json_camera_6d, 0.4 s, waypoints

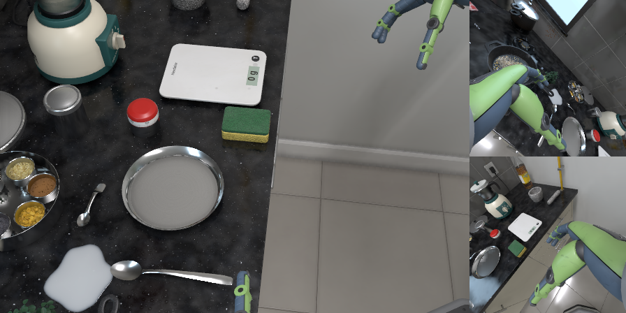R 292 -191 943, -55 78 31, -31 -54 78, 117, tips 15 -25 142, 23 107 144, 6 107 144. L -46 188 654, -34 -42 84, 83 -55 7, 118, tips 15 27 141, 23 -110 144, 6 -110 144. Camera 851, 0 -60 -80
{"right": {"position": [0.292, -0.191, 0.943], "rotation": [-0.774, -0.334, -0.538, -0.314, -0.535, 0.784], "gripper": 0.117, "thumb": [0.015, -0.025, 0.142], "index": [0.023, 0.107, 0.144], "middle": [0.006, 0.107, 0.144]}, "left": {"position": [-0.046, 0.188, 0.654], "rotation": [-0.435, -0.725, -0.535, 0.833, -0.549, 0.066], "gripper": 0.118, "thumb": [0.015, 0.027, 0.141], "index": [0.023, -0.110, 0.144], "middle": [0.006, -0.110, 0.144]}}

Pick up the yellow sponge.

{"right": {"position": [0.220, -0.179, 0.945], "rotation": [-0.783, -0.003, -0.622, -0.539, -0.494, 0.682], "gripper": 0.117, "thumb": [0.015, -0.025, 0.142], "index": [0.023, 0.108, 0.144], "middle": [0.006, 0.107, 0.144]}, "left": {"position": [-0.037, 0.214, 0.629], "rotation": [-0.435, -0.725, -0.535, 0.833, -0.549, 0.066], "gripper": 0.118, "thumb": [0.015, 0.027, 0.141], "index": [0.023, -0.110, 0.144], "middle": [0.006, -0.110, 0.144]}}
